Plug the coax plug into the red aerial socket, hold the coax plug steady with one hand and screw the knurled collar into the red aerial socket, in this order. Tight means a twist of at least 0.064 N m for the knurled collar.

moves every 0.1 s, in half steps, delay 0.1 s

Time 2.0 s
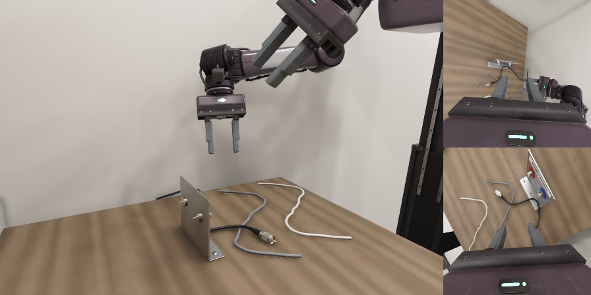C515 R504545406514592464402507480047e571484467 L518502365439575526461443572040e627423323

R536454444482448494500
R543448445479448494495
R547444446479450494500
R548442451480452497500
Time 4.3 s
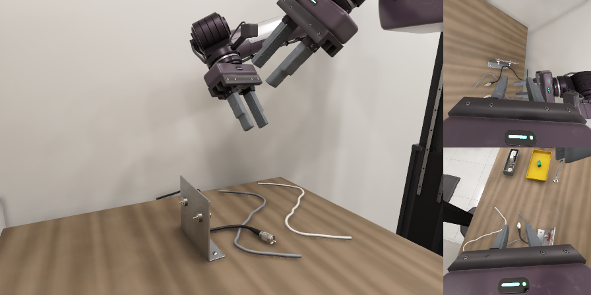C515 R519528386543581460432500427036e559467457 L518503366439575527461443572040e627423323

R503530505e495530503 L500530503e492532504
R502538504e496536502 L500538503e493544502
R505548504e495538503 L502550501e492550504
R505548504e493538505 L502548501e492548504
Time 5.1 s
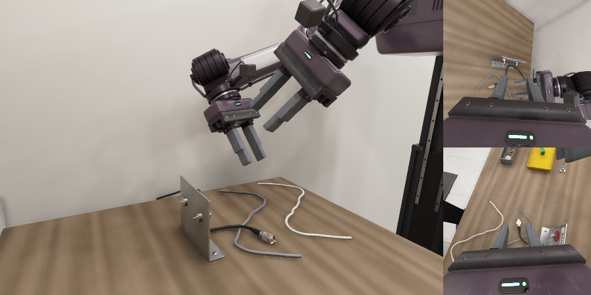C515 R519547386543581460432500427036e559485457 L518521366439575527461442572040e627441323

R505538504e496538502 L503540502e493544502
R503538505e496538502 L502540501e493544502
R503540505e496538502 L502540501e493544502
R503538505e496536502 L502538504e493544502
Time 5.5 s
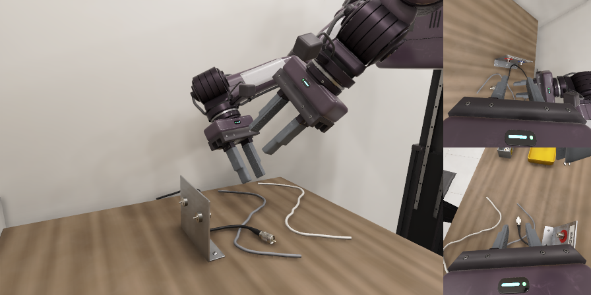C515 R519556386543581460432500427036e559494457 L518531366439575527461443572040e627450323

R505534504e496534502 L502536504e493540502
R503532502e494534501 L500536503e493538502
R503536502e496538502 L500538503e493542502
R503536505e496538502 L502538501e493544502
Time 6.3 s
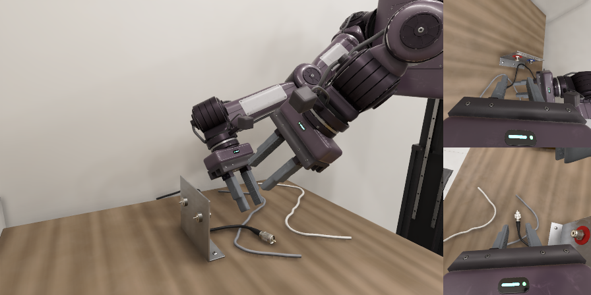C515 R519569386543581460432500427036e559509457 L518544366439575527461442572040e627465323

hold
hold
hold
R506510499500500500494
R508522496499500502485
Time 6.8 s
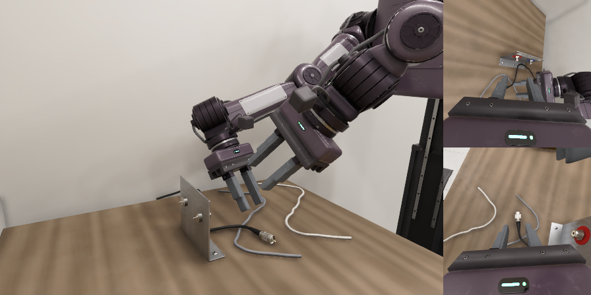C515 R519569386543581460432500427036e559508457 L518544366439575527461442572040e627465323

R511536493
R510546490
R509542495
R507530498
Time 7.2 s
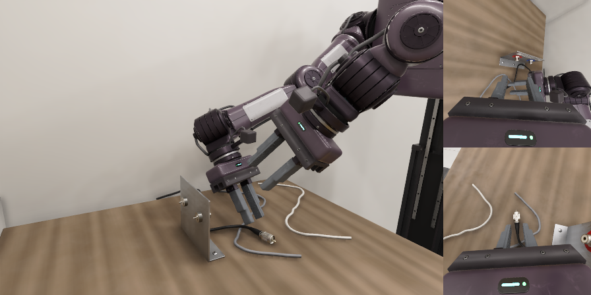C515 R521579384543581460432500427021e559509458 L518544366439575527461442572040e627465323

R506518499
R505508504
R503502505500502500500
hold
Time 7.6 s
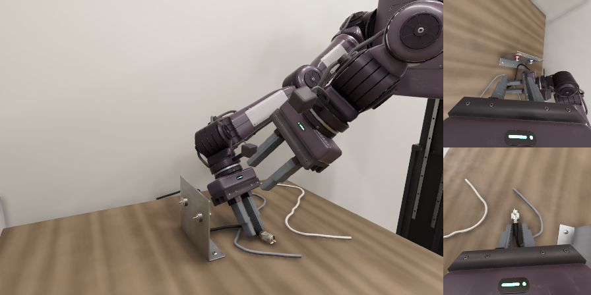C515 R521583383543581460432500427021e559509458 L518544366439575527461442572040e627465323

R505496504
R505496504499500502479
R505496504
hold
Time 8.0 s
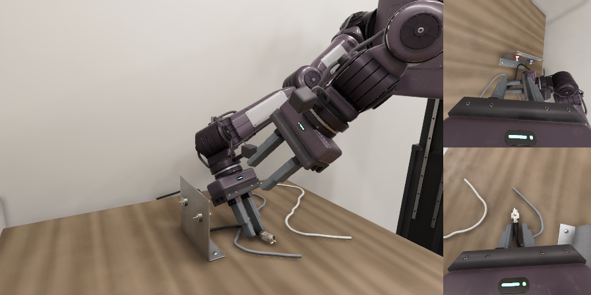C515 R521583383542581460431500427021e560510458 L518544366439575527461442572040e627465323

hold
hold
hold
hold
hold
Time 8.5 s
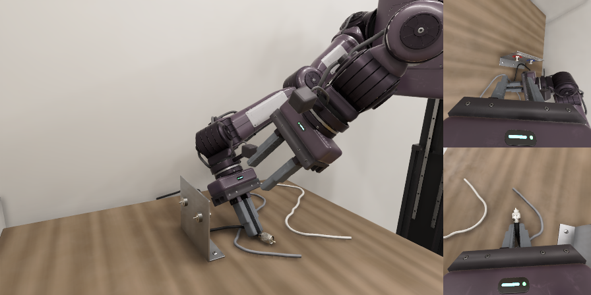C515 R521583383542581460432499427010e559510458 L518544366439575527461442572040e627465323

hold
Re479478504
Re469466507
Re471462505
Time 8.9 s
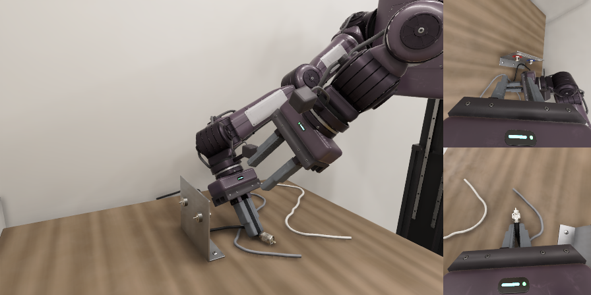C515 R521583383542581460432499427010e556507459 L518544366439575527461442572040e627465323

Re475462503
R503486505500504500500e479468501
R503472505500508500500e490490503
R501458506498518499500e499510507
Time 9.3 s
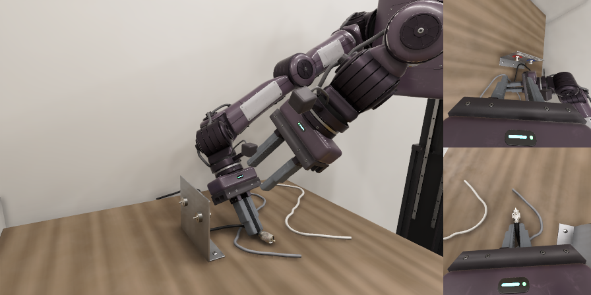C515 R521580383541581458429499429010e552501459 L518544366439575527461442572040e627465323

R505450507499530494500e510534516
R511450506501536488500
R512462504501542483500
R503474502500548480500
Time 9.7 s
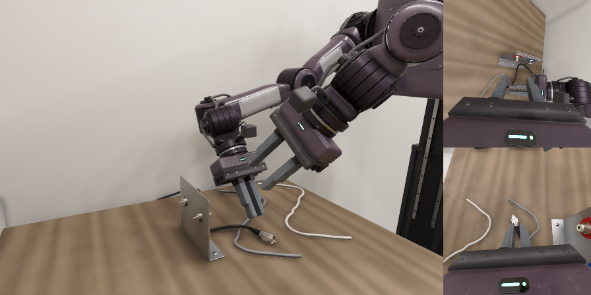C515 R521571383534579449413505450000e558512464 L518544366439575527461442572040e627465323

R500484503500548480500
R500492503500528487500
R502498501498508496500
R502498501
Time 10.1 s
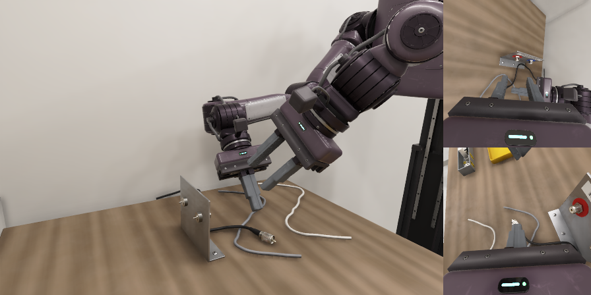C515 R521569383529576442405514470000e563519465 L518544366439575527461442572040e627465323

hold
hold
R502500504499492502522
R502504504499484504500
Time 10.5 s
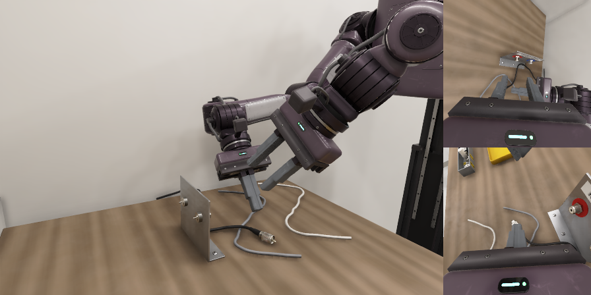C515 R521569383531576442406513468000e562518465 L518544366439575527461442572040e627465323

R500508503498472509500
R499510504499462512500
R497510508500460513500
R497512508499460512500e462418478
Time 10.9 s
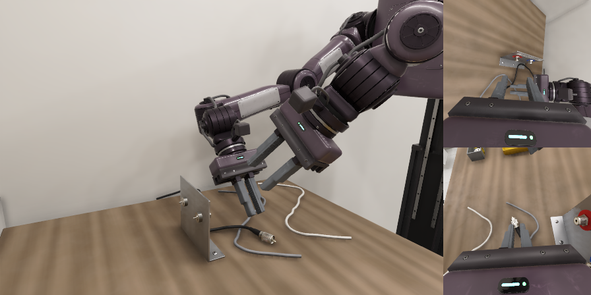C515 R520572383539578451417506445022e553505462 L518544366439575526461443572040e627465323

R501516506497460513500e481446482
R511518506499460512500e501484486
R509520507499474507500e513514490
R510524503500488503500e519526492
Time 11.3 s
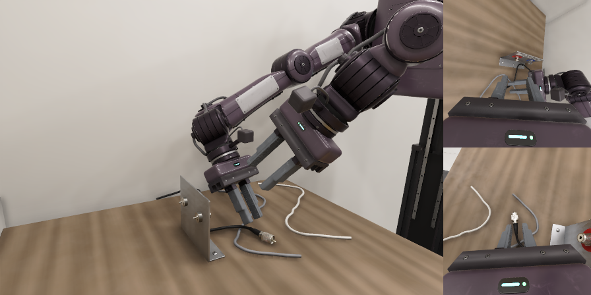C515 R520577384545580461434500425022e552500459 L518544366439575527461442572040e627465323

R506526502e518524494
R506522502e515520494
R505514504e512516497
R505508504499500502478e510512497
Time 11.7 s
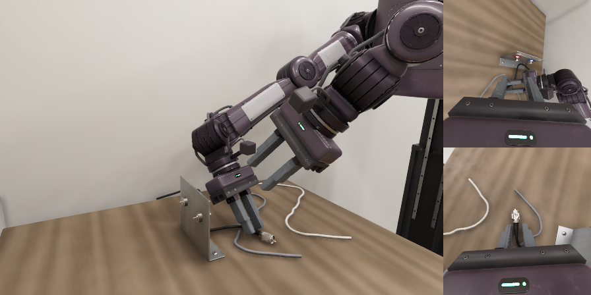C515 R521582383545581462435500424022e555504458 L518544366439575527461442572040e627465323

hold
R506498505
hold
hold
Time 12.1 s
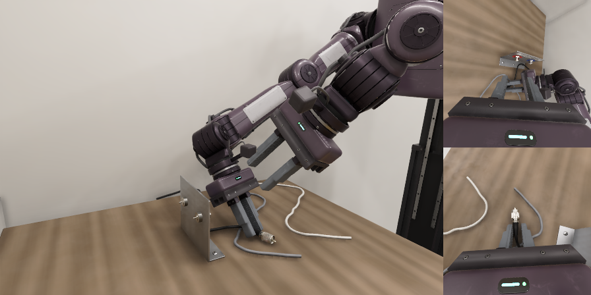C515 R521583383545581462435500424010e556505458 L518544366439575527461442572040e627465323

hold
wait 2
R505496504
Re489482501
Re480472502
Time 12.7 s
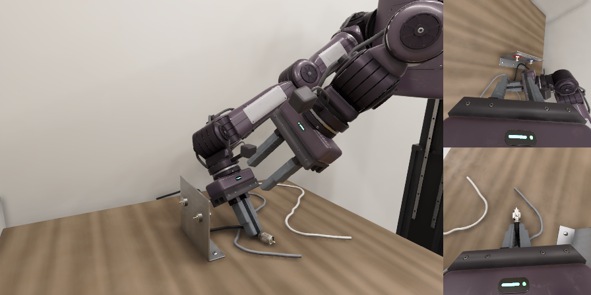C515 R521583383545581462435500424009e555504458 L518544366439575527461442572040e627465323

R503494505500502500500
R501484506500508500500
R503474505501516498500
R503464505501528496500e493498512
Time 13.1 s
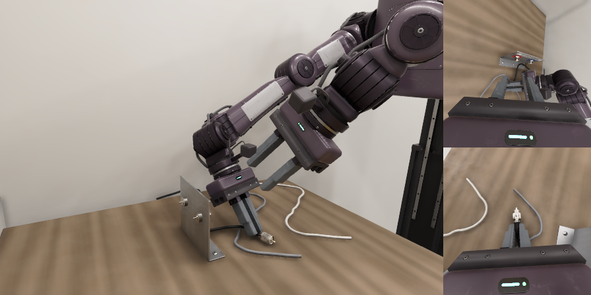C515 R520581383543581460432500427009e553501459 L518544366439575527461442572040e627465323

R505458507499536492500e502520517
R508460506500540487500
R511470506500544480500
R506478505500548480500
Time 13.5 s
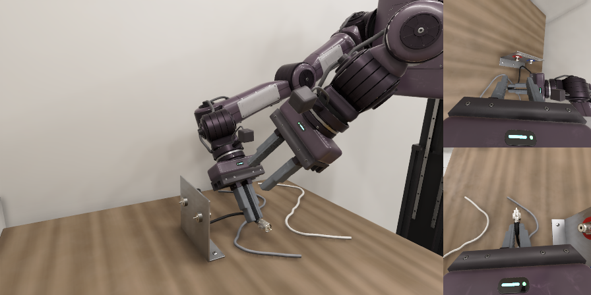C515 R521573383536579450415506448009e557511463 L518544366439575527461443572040e627465323

R502482501500550480500
R502486501500550480500
R500488500500548480500
R500492500500542480500
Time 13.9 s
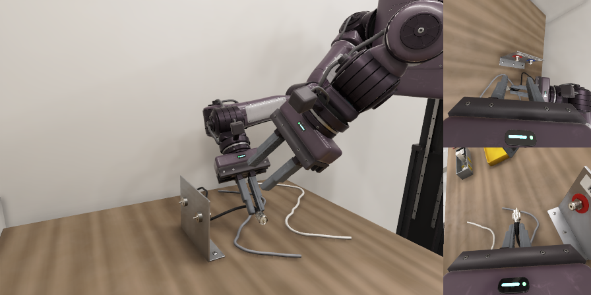C515 R521570383527574438404520483009e567523466 L518544366439575527461442572040e627465323

R499494502500534484500
R500494503500522490500
R500496503
R500498503500502500500
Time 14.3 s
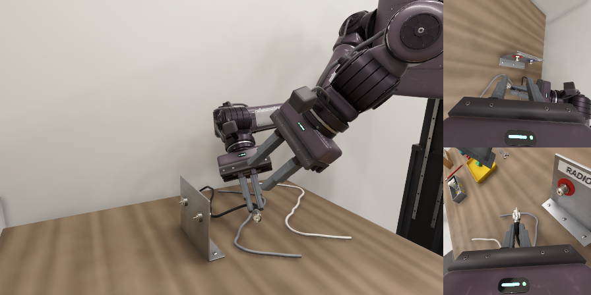C515 R521569383520572433405530504009e572526466 L518544366439575527461442572040e627465323

hold
hold
hold
R502496501498512493500 L499500504498500499500
